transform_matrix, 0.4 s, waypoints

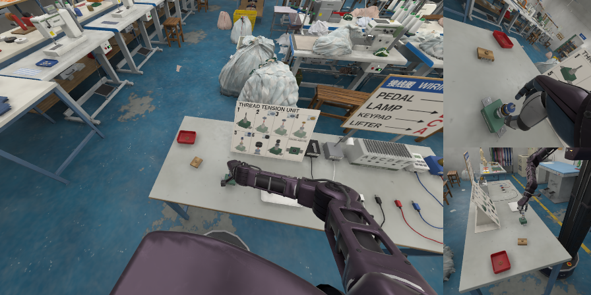R 428 101 99, 0 0 -100, 81 59 0, 23, tips 13 15 104, 13 64 105, 6 37 59, -9 35 52, -18 33 47. Base. Camera 118 26 781, 52 21 -82, 37 -93 0
matrix: -0.591 0.807 -0.001 0.428 0.807 0.591 -0.001 0.101 -0.001 -0.001 -1.000 0.099; gripper: 0.023; thumb: 0.013 0.015 0.104; index: 0.013 0.064 0.105; middle: 0.006 0.037 0.059; ring: -0.009 0.035 0.052; little: -0.018 0.033 0.047
base: 0.000 0.000 0.000

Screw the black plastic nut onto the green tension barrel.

matrix: -0.494 0.869 0.000 0.432 0.869 0.494 -0.001 0.065 0.000 0.000 -1.000 0.122; gripper: 0.024; thumb: 0.013 0.014 0.104; middle: 0.006 0.037 0.062; ring: -0.009 0.035 0.055; little: -0.017 0.033 0.049
